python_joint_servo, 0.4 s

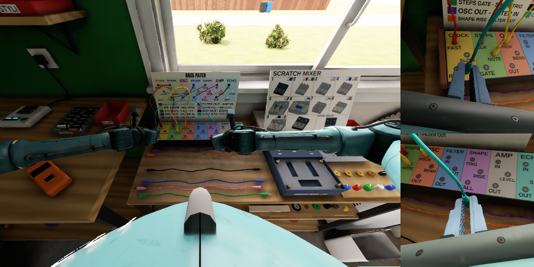R joints 75 39 -99 117 24 -65 75, 503 -78 129, 70 20 -69, 34 -94 7, 9. L joints 71 56 -97 112 19 -44 73, 548 200 117, 76 -20 -62, -27 -96 -2, 9. Torso joints 370. Base. Head 0 46. Camera 110 0 559, 70 0 -72, 0 -100 0
right.servo_j([1.307, 0.674, -1.733, 2.043, 0.416, -1.126, 1.305])
right.gripper.move(0.009)
left.servo_j([1.232, 0.980, -1.694, 1.946, 0.324, -0.766, 1.270])
left.gripper.move(0.009)
torso.move(0.370)
base.move(0.000, 0.000, 0.000)
head.move(-0.001, 0.802)

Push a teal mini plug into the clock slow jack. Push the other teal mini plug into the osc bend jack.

right.servo_j([1.239, 0.370, -1.698, 1.822, 0.304, -1.206, 1.440])
right.gripper.move(0.000)
left.servo_j([1.226, 0.831, -1.688, 1.711, 0.339, -0.681, 1.261])
left.gripper.move(0.000)
torso.move(0.371)
head.move(-0.001, 0.800)
